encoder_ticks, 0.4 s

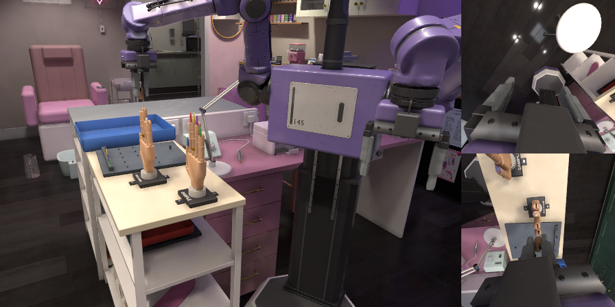R joints 158 -14 -58 104 54 -90 -101, 362 -489 287, 1 0 -100, 91 -42 1, 16. L joints 152 36 34 96 -16 -95 60, 504 248 245, 0 0 -100, 0 -100 0, 94. Torso joints 734. Base. Camera 1115 268 475, -81 -47 -35, -51 86 2
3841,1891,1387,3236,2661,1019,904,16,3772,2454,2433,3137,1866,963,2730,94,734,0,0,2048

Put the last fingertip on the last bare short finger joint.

3822,1847,1443,3290,2687,1078,976,0,3773,2455,2433,3138,1866,964,2730,94,734,0,0,2048
